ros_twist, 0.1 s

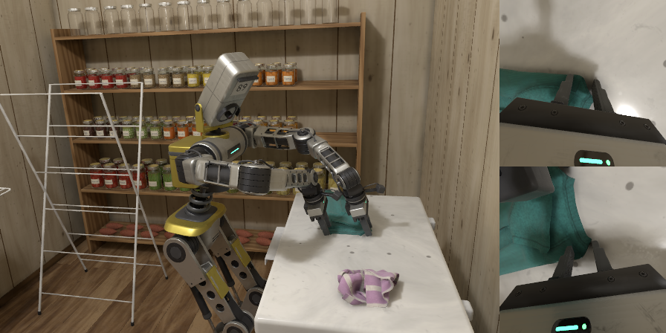R 461 -34 870, 28 23 -93, 9 -97 -21, 35. L 599 -2 869, 31 21 -93, 9 -98 -19, 36. Base. Camera 724 -1401 1535, -35 89 -30, 93 36 -4

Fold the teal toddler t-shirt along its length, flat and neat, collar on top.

right_twist: {linear: {x: 0.000, y: 0.000, z: 0.000}, angular: {x: 0.00, y: 0.00, z: 0.00}}
right_gripper: {position: 0.029}
left_twist: {linear: {x: -0.009, y: 0.005, z: 0.000}, angular: {x: 0.00, y: 0.00, z: 0.00}}
left_gripper: {position: 0.030}
cmd_vel: {linear: {x: 0.000, y: 0.000}, angular: {z: 0.00}}
